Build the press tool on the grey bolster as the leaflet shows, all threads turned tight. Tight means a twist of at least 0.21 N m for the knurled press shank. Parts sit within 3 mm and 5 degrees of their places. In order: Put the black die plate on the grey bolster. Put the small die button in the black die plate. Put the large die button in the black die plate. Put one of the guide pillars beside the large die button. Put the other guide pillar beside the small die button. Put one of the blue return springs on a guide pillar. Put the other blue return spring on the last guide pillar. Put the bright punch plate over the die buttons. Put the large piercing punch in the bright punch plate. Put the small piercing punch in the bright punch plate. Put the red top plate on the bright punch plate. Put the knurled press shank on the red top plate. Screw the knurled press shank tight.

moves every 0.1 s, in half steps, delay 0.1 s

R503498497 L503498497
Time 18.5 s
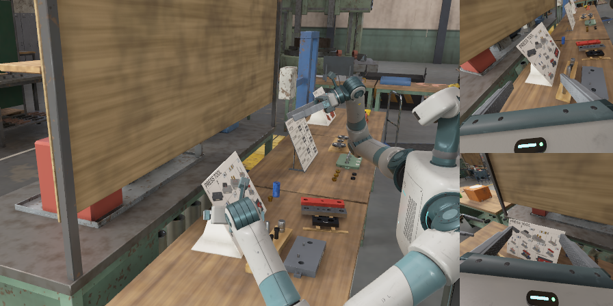C517 R558587651410543491498516599128e647626699 L500640540488544589599506510128e552669437

B496500499
B487499496
B475499491
B462499487
B451498484
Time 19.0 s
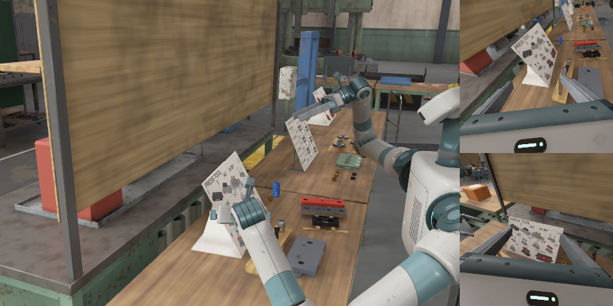C517 R567587652410543493500516599128e654626699 L507641543490544589600505508128e556669438

B444498481
L501498498 B439498479
B437498478
B437498479
B441499480
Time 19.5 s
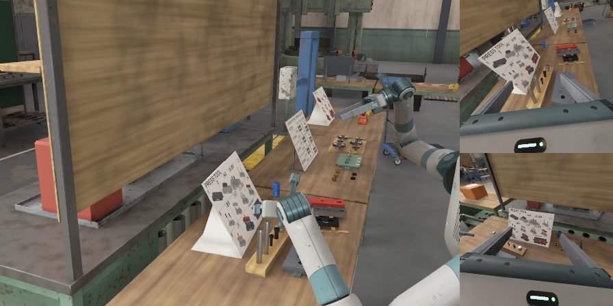C517 R609587655410543500507516599128e697626695 L541640551497544590600506501128e580669443

B447499482
B455498484
B465498488
B478499492
B490500496
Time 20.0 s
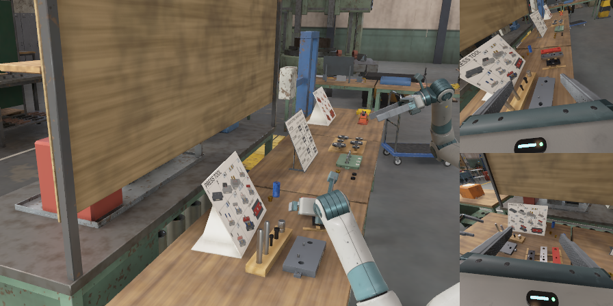C517 R642587655410543505513516598128e734626690 L567640555502544590600506495128e601669445

hold
hold
hold
hold
hold
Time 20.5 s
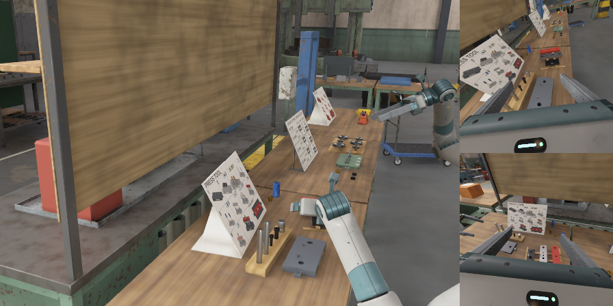C517 R642587656410543505513516598128e737626689 L567641555502544590600506495128e603669445

hold
hold
hold
hold
hold
R498508496 L501498487
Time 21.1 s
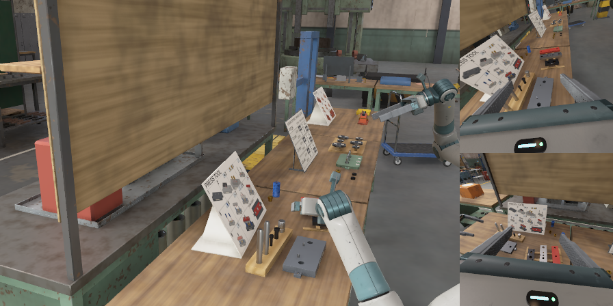C517 R643587655410543505513516598128e738626689 L568640555502544590600506495128e603669445

R492522495 L500498474500498500500
R478546493502500497500 L497500448498492499500
R467568493501500494494 L495502426497484498500
R455592493502500489500 L491502405496472495500
R447610490504500486490 L489502394494464494500
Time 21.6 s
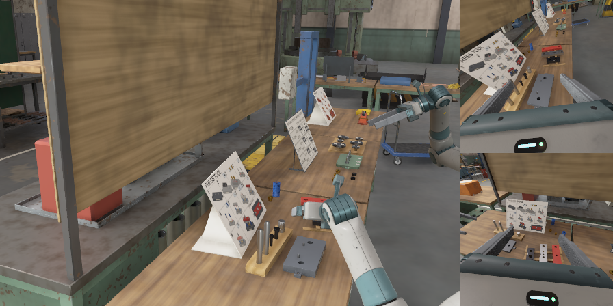C517 R638596655411545506513515598122e734631689 L567641546497545589600505501128e605669439

R443618490505500484500 L488504388493458493500e540496407
R441622489506500483491 L487502385492456495500e540492410
R442624487504500482500 L488502384492456495500e544488412
R444624484504498482490 L489504382491456492500e545484413
R446622480503498483500 L489504382491458492500
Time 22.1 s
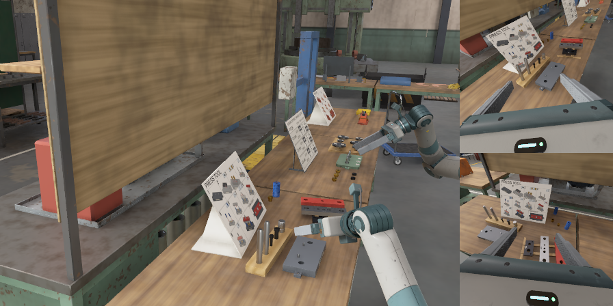C517 R625622653417555507515510598093e729644686 L564642522472551581595501532128e614668419

R451624476505500484491 L489504382491458492500
R452626475505500484500 L488504379492456495500
R456626472506500483500 L490504380492456495500
R456626472504500482500 L491504379492456495500
R457624475504500482500 L492502381491458492500
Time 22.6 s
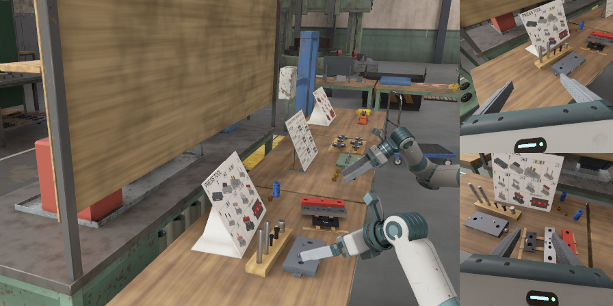C517 R614650648425565509515504599084e721656682 L561643496450557565579500561128e625662400

R456622480503500483500 L493502387493464493500e545472443
R458618483504500486500 L494502400493472496500
R463600488504500490500 L496502424
R471580494 L500500448498492499500
R479554499501500498500 L501498472
